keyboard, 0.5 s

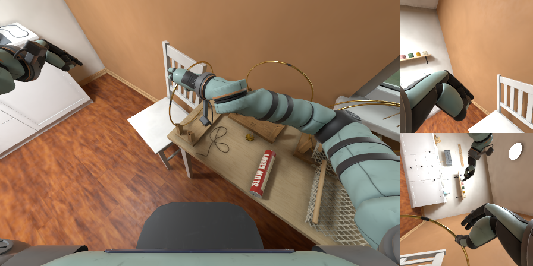R -64 282 373, -26 63 73, -82 -55 18, 21, tips 12 22 104, 17 56 106, 3 56 105. L -342 226 378, 35 75 56, 56 31 -77, 0, tips 18 -37 68, 15 -40 104, 5 -37 63. Base. Head 0 50. Camera 1357, 0 84 54, 100 0 0

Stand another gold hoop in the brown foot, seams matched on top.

R> a25 f39 s35 i14 l12 x1
